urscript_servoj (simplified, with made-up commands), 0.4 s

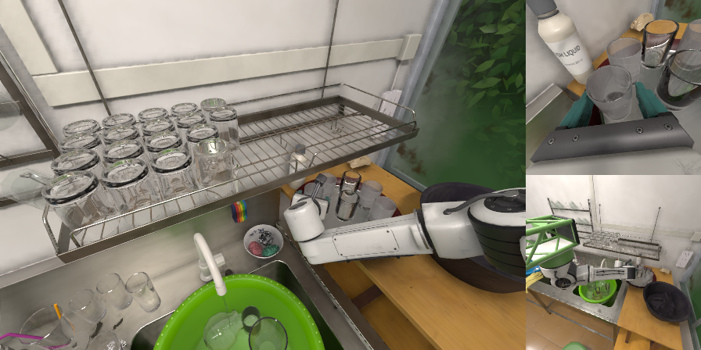R joints 41 77 -128 86 10 -73 -56, 997 -122 504, 71 -51 -48, -58 -81 0, 76. Torso joints 611. Base. Head -15 38. Camera 526 172 1015, 76 -21 -62, -26 -97 0
servoj([0.7130, 1.3387, -2.2292, 1.5048, 0.1717, -1.2735, -0.9760])
rq_move(49)
set_torso([0.611])
set_base([0.000, 0.000, 0.0000])
set_head([-0.2634, 0.6627])

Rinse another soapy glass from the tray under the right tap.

servoj([0.7147, 1.3395, -2.2290, 1.5047, 0.1738, -1.2708, -0.9785])
rq_move(157)
set_base([0.000, 0.000, -0.0003])
